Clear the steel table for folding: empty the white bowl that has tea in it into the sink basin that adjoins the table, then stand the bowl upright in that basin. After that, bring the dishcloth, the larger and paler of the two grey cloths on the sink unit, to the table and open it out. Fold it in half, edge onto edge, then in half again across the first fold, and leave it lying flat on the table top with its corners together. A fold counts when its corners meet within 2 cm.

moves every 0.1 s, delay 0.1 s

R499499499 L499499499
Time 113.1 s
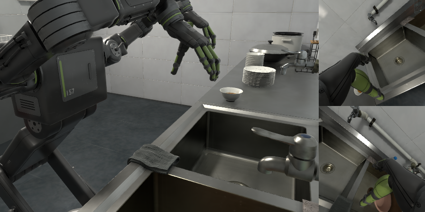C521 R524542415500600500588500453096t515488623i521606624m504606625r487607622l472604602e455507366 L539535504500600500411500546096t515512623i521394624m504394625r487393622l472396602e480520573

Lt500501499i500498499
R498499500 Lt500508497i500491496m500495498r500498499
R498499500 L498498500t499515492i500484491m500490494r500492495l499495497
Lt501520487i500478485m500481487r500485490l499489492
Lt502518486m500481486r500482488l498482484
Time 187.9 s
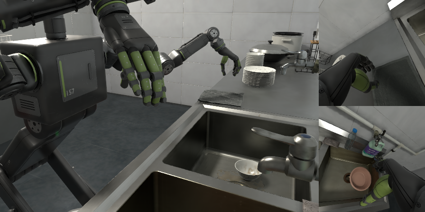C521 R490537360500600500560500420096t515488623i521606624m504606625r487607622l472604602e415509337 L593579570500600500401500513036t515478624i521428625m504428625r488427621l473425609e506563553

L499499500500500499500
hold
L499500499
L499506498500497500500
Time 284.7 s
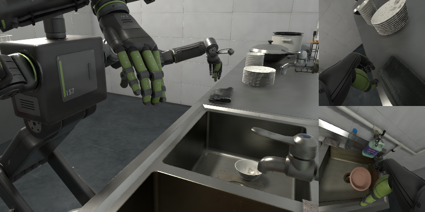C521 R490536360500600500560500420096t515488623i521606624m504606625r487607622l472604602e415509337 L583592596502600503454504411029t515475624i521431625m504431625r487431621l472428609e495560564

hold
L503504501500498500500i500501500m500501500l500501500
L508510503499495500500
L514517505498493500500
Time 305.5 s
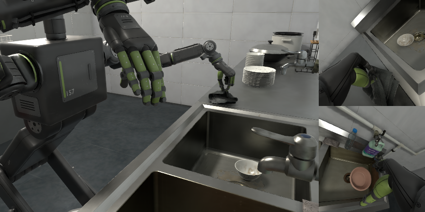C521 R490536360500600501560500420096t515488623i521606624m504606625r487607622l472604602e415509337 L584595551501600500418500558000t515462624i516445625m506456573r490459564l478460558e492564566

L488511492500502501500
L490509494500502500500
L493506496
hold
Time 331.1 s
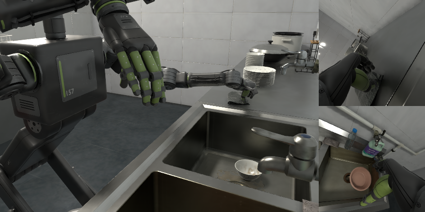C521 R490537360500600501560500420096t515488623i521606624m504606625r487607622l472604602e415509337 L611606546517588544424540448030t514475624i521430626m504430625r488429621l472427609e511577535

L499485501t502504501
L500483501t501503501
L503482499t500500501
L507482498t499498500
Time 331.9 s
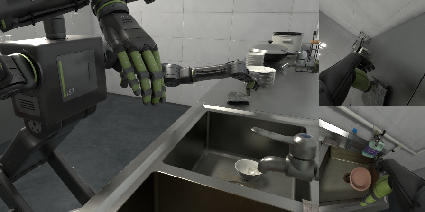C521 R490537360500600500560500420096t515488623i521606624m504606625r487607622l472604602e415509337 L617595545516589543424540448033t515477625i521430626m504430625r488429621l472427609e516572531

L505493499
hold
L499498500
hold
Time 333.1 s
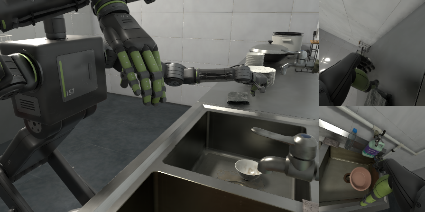C521 R490537360500600500560500420096t515488623i521606624m504606625r487607622l472604602e415509337 L623598546518580557416542467033t515477625i521430626m504430625r488429621l472427609e518571527

L503507500509507502500
L501503500505504501500
L499500500
hold
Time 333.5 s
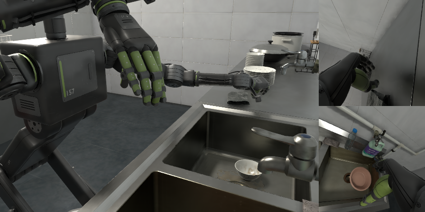C521 R490537360500600500560500420096t515488623i521606624m504606625r487607622l472604602e415509337 L625601547521573565412543480033t515477625i521430626m504430625r488429621l472427609e517572526

hold
L496495500496504501500
L493491500492509503500e491498527
L491485501488514504500e487494537
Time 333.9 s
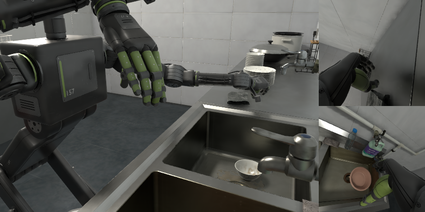C521 R490537360500600501560500420096t515488623i521606624m504606625r487607622l472604602e415509337 L624601546522575563411542481033t515477625i521430626m504430625r488429621l472427609e517572528

L490484500485517505500
L489482500484518505500
L488483499484518505500
L485487498484518505500
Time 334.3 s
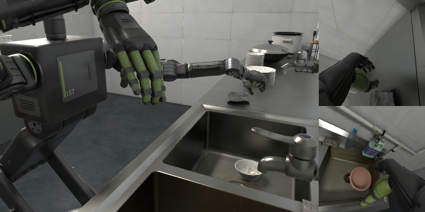C521 R490536360500600500560500420096t515488623i521606624m504606625r487607622l472604602e415509337 L621595546528587541406533495033t515477625i521430626m504430625r488429621l472427609e511569544

L482491498484518505500
L479493498484518506500
L478495498485518505500
L480496498487515504500
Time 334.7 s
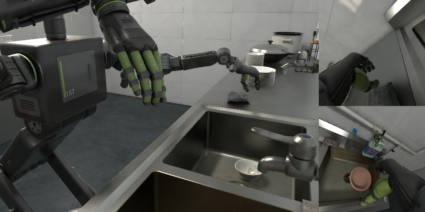C521 R490537360500600500560500420096t515488623i521606624m504606625r487607622l472604602e415509337 L614592544528595512405526514033t515477625i521430626m504430625r488429621l472427609e504564555

L485497499490511503500
L492498499494506502500
hold
hold
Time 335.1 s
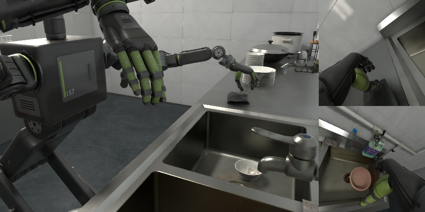C521 R490536360500600500560500420096t515488623i521606624m504606625r487607622l472604602e415509337 L608591542525597493407525527033t515477625i521430626m504430625r488429621l472427609e500562560

hold
hold
Lt500503501i500495501m500504498r500501500
Lt500514502i499483502m500516487r500511495l501506499
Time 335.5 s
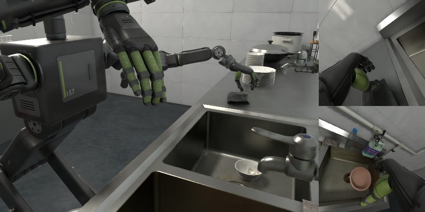C521 R490537360500600500560500420096t515488623i521606624m504606625r487607622l472604602e415509337 L608591542524597493407525527033t515477625i521430626m504430625r488429621l472427609e500562559

Lt500526500i496473500m501526469r501529475l504521490
Lt500530498i495472498m502523460r502531454l507534469
Lt500523497i496480496m502511467r502519456l505527459
Lm501502479r500504470l502512463
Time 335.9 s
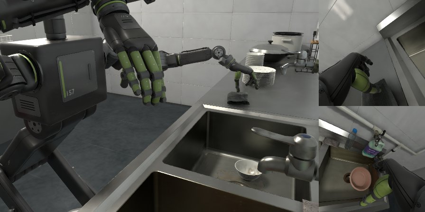C521 R490537360500600500560500420096t515488623i521606624m504606625r487607622l472604602e415509337 L608591542524597493407525527055t515500626i517404626m505455596r489457598l477449598e500562559

Lr500499490l500501479
Lm500500495r500500497
Lt500490501i499506502m500500498r501499497l501500497
L499500500t500484501i499512502
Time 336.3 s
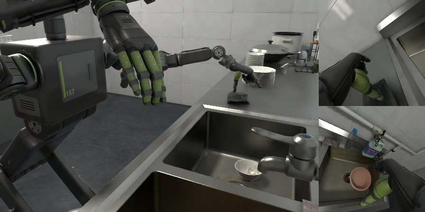C521 R490537360500600500560500420096t515488623i521606624m504606625r487607622l472604602e415509337 L608591542524597493407525527071t515512623i516394624m506457575r489461569l478461561e500562559

L499502500t500485501
L498503499t500488500i500512500
L498503499t500487500i500510500
L499502500t500486500i500510500
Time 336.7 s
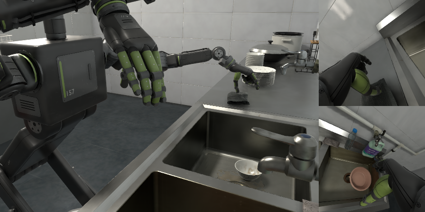C521 R490537360500600500560500420096t515488623i521606624m504606625r487607622l472604602e415509337 L608592542524597493407525527050t515497624i515406626m506457574r490460566l479461560e500563559

L499503500t500486500i500511500
L499503499t500490500i500510500
L499503499t500491500i500511500
L499502500t500492500i500512500
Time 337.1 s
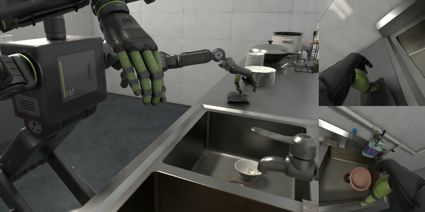C521 R490537360500600500560500420096t515488623i521606624m504606625r487607622l472604602e415509337 L608594542524597493407525527026t515480624i515421626m506457574r490460566l479461560e500563559

L498502500t500491500i500513500
L498502499t500497500i500508500
L499503499t501489497i502513497m500500499r500500499l500500499
L499503499t500497500i501505500m500499500r499500500
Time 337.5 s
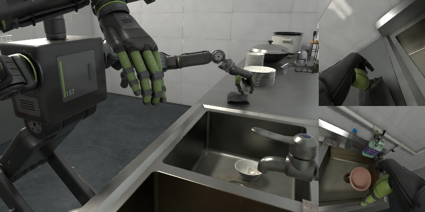C521 R490537360500600500560500420096t515488623i521606624m504606625r487607622l472604602e415509337 L608596542524597493407525527012t515471625i515433626m506457574r490460566l479461560e500564559

L499503500t501489497i502513496m500500499r500500499
L499503500t502478491i504523490m500500497r500500497l500500498
L499503500t500498499i500503499m500500501r500500501l500499500
L499503499t501492497i501507497m500500499r500500499l500499499
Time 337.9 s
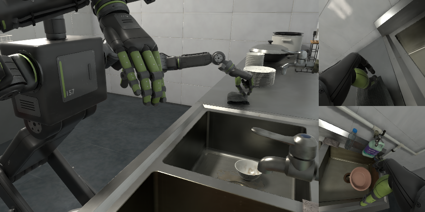C521 R490537360500600500560500420096t515488623i521606624m504606625r487607622l472604602e415509337 L608598542524597493407525527000t516460622i517449622m506456573r490460565l479461559e500565559

L499502499t500507503i499492503m500500502r500500502l500500501
Lt499507503i498491503
L498499500
hold
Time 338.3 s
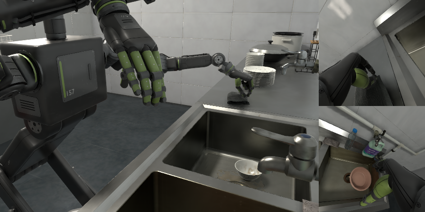C521 R490537360500600500560500420096t515488623i521606624m504606625r487607622l472604602e415509337 L608599542524597493407525527000t516464623i516444624m506456574r490460566l479461559e500565559

Lt500501500i500499500
hold
hold
hold
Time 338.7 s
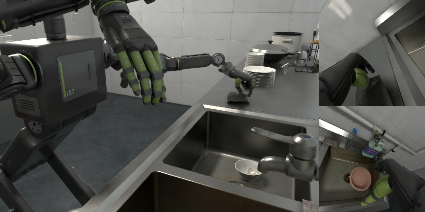C521 R490537360500600500560500420096t515488623i521606624m504606625r487607622l472604602e415509337 L608599542524597493407525527004t515467624i516440625m506456574r490460566l479461559e500565559

L499502499
L499507499
L500510500
L500509500500501500500
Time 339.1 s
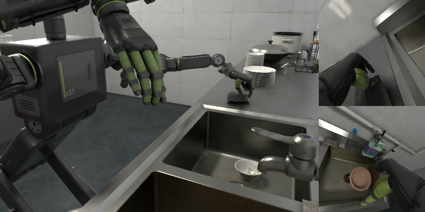C521 R490537360500600500560500420096t515488623i521606624m504606625r487607622l472604602e415509337 L608601542524597493407525527004t515467624i516440625m506456574r490460566l479461559e500566559

L500508500
L499509500
L499509499
L499508499
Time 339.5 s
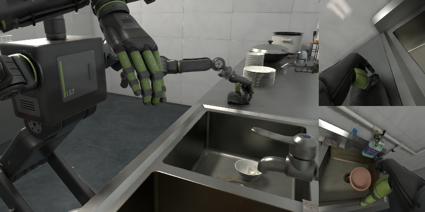C521 R490537360500600500560500420096t515488623i521606624m504606625r487607622l472604602e415509337 L609606542524597493407525527004t515467624i516440625m506456574r490460566l479461559e500568557

hold
hold
Lt501503501
hold
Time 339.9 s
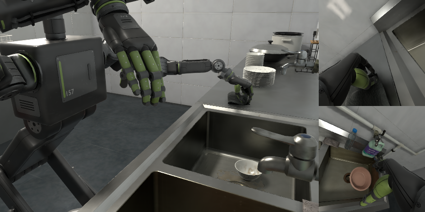C521 R490536360500600500560500420096t515488623i521606624m504606625r487607622l472604602e415509337 L608607542524597493407525527002t515465624i516440625m506456574r490460566l479461559e500569557

Lt500498501i500504501
L498502500500500499500t500497501
L497501500499500497500t500497500i500505500
L496500500499500497500t500496500i501508499
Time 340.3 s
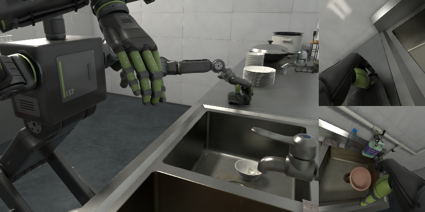C521 R490537360500600500560500420096t515488623i521606624m504606625r487607622l472604602e415509337 L608607542525597493407526527000t515463624i516442626m506456574r490460566l479461559e500569557

L496499500499500498500t500497500i501507499
Li501506499
L498500500t500496500i501507498
Lt500495500i501507498
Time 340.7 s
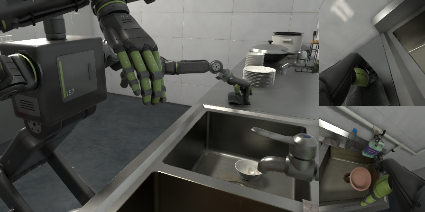C521 R490537360500600500560500420096t515488623i521606624m504606625r487607622l472604602e415509337 L608607542528596492408529527000t515460624i516446626m506456574r490460566l479461559e498569559

L499499500i501503499
L498495500501499501500t501495500
L498491500501499503500t502492497i502510497
L498487500501498504500t504476489i505527488m500500497r500500497l500500498
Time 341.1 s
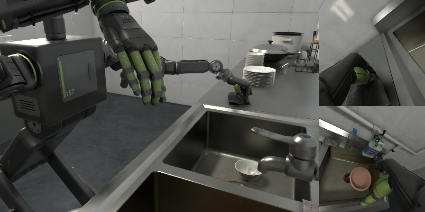C521 R490537360500600500560500420096t515488623i521606624m504606625r487607622l472604602e415509337 L607607543527596492408528527000t514457625i517446626m506456574r490460566l479461559e498568559

L497484500501498504500t506461477i508542474l501500497
L497484500501498503500t507456474i509543470m500500497
L497487500501499503500i509541471m500500497r500500497l501499497
L498493500t512463478i507533475m500500497r500500497
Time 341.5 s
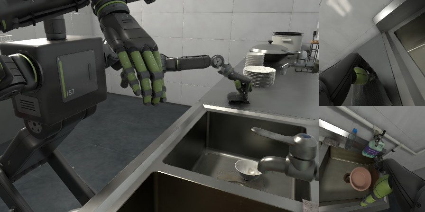C521 R490537360500600500560500420096t515488623i521606624m504606625r487607622l472604602e415509337 L607601543522597494406523525000t508451622i518457623m506456571r490460563l479461557e499565560

L499496500t512469481i505521483m500500497l500499498
Lt512470482i505520484m500500497r500500497l500500498
Lt507513506i495476512m500500498l500499498
Lt507514506m500503500r499499500l500500501
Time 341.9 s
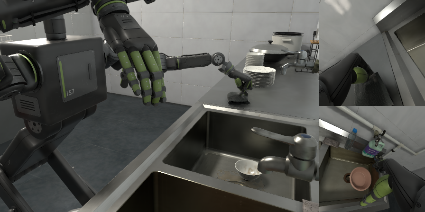C521 R490537360500600500560500420096t515488623i521606624m504606625r487607622l472604602e415509337 L606600543520598495405521524000t507443619i521473614m506452569r490460560l479460554e500565559

Lt507514505i497477511m500504502r499499503l500500503
L499498499m500504503r500500505l500501505
Lt507507502m500502503r500500505
Lt506507501m500501503l500501503
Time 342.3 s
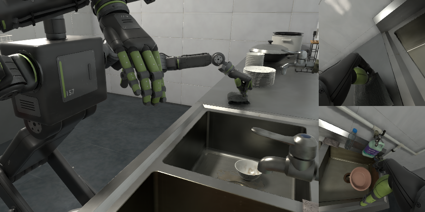C521 R490537360500600500560500420096t515488623i521606624m504606625r487607622l472604602e415509337 L606600543520598495405521524000t508452622i519457623m506455571r490459562l479460556e500565559

Li500491503r500500502
Lt505506502
Lt505503501i501493502
Lt504502501i501494502m500500499r500500499l501500499
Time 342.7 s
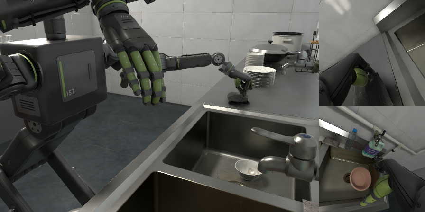C521 R490537360500600500560500420096t515488623i521606624m504606625r487607622l472604602e415509337 L606600543520598495405521524000t508453621i519457623m506457574r490460565l478461559e500565559

Lm500500498
Lr500500498
Lm500500498l500499499
Lt503502501i501493503l500499499
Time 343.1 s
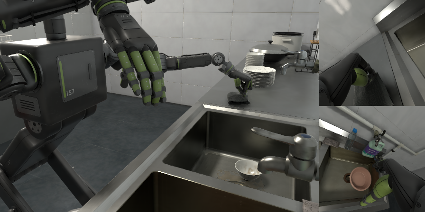C521 R490537360500600500560500420096t515488623i521606624m504606625r487607622l472604602e415509337 L606600543520598495405521524000t509453621i520457623m506456572r490460564l479461558e500565559

Lr500499499
Lm500500499l500500499
Li501495502
L500498499501499500500i502497501r500500499
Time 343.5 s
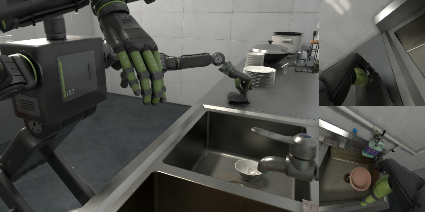C521 R490537360500600500560500420096t515488623i521606624m504606625r487607622l472604602e415509337 L606600543520598495405521524000t509453621i520455624m506456571r490459563l479460557e500565559

L503496499504496499500t502508502i501492503m500500501r500501500l500500501
L507494499508492497500t502518502i500483504m500500503r500500502l500500502
L511493500511488495500t502524501i499476503m500500504r500500502l500501503
L513492499513486495500t502518501i498482501r500500502l500500502
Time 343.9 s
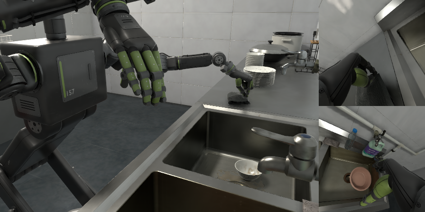C521 R490536360500600500560500420096t515488623i521606624m504606625r487607622l472604602e415509337 L608599543522598502404521520000t511460622i522447626m506457571r490460563l478460557e501564558

L514492499513485495500i497490499r500500502
L514493500514485494500l501500500
L513497501514486494500t501500501r500500501
L512501501513487495500i498500499
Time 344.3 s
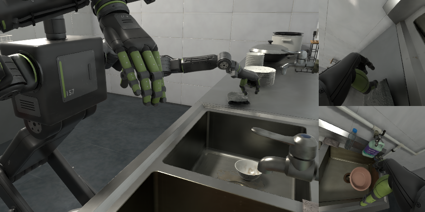C521 R490537360500600500560500420096t515488623i521606624m504606625r487607622l472604602e415509337 L614597544526594522403525505019t512477623i519430627m506456574r490459566l478461559e506567552

L511504501513487495500t502499500i498501499
L511505501513486494500t501499500
L511506500513486494500t501499500
L511505500513487495500i499500500
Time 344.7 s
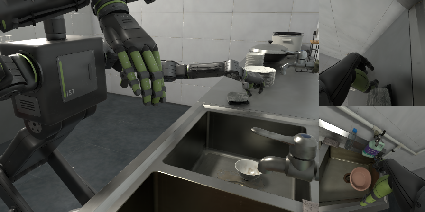C521 R490537360500600500560500420096t515488623i521606624m504606625r487607622l472604602e415509337 L620599545525584547406534490018t514476624i517430626m506456574r490459566l479461559e511571541

L509504500511489496500t501499501
L506502500508492497500
L502500500505496498500
hold
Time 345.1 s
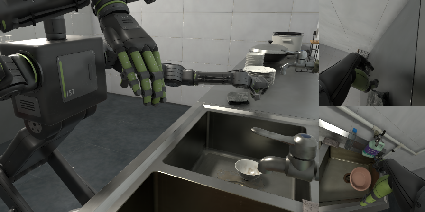C521 R490537360500600500560500420096t515488623i521606624m504606625r487607622l472604602e415509337 L624601546521575563411541481017t514476624i516430626m506456574r490459566l479461559e517572528

hold
hold
hold
L499499500
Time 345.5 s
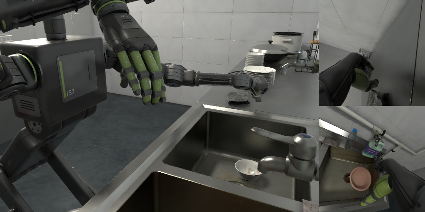C521 R490536360500600500560500420096t515488623i521606624m504606625r487607622l472604602e415509337 L625601546521573565412542480017t515475625i516430626m506456574r490459566l479461559e517572527

L499499501
hold
hold
L498498500499500500500t500498500i499503500
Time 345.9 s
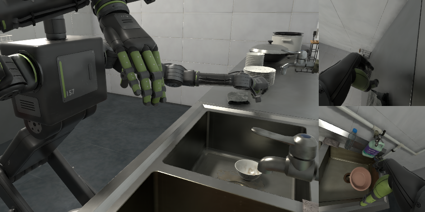C521 R490537360500600500560500420096t515488623i521606624m504606625r487607622l472604602e415509337 L625601546521573565412542481017t515475625i516430626m506456574r490459566l479461559e518572527

L494496499496504502500t500494500i499506500
L490494499492508504500i499507500
L486492500488513506500t501495499i501506499e485496536
L484491499485516507500t502484496i503517495m500500498r500500498l500500498e483492539
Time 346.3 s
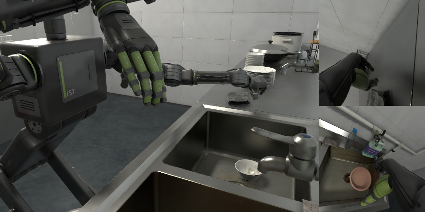C521 R490537360500600501560500420096t515488623i521606624m504606625r487607622l472604602e415509337 L623600546522578559409539483010t515471625i515435626m506456574r490459566l479461559e515572532

L483490499484517507500t500499500i500501500m500500499r500501500l500500501e483490536
L483492498484517508500m500500501l500500501e484489530
L484495498483517508500m500500501r500500501
L486499499483517507500
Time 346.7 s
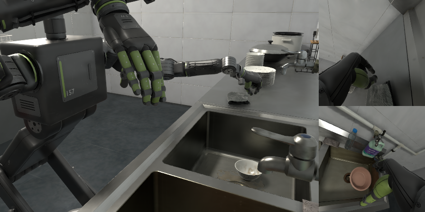C521 R490536360500600500560500420096t515488623i521606624m504606625r487607622l472604602e415509337 L616598545524591535404526499002t515465624i516441625m506456574r490460566l479461559e508568548

L486502500484517507500i500499500
L487504500484517507500
L490505500487513506500
L493506499491509504500
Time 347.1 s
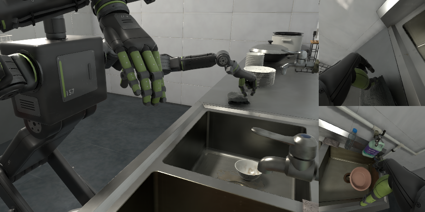C521 R490537360500600500560500420096t515488623i521606624m504606625r487607622l472604602e415509337 L611599544520598506403518518006t515468624i515438626m506456574r490460566l479461560e504565555

L496508498495505502500
L497509499498502501500
L498510500
L499509500
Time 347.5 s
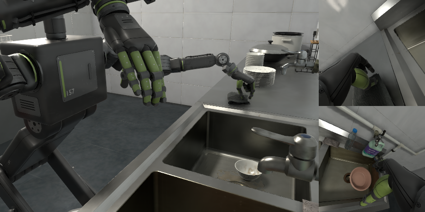C521 R490537360500600500560500420096t515488623i521606624m504606625r487607622l472604602e415509337 L609603543515599496405516525006t515469624i516438626m506456574r490460566l479461560e504566554

L499509500
L498508500
L498505499
hold
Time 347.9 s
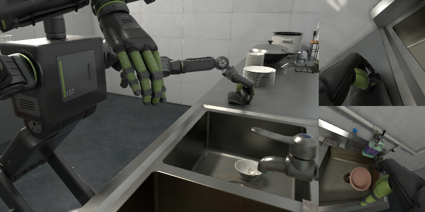C521 R490537360500600500560500420096t515488623i521606624m504606625r487607622l472604602e415509337 L609607543515599496405516525006t515468624i516438626m506456574r490460566l479461560e504568553

hold
hold
L497500500499500496500t500496500i500505500
L494500501498500491500
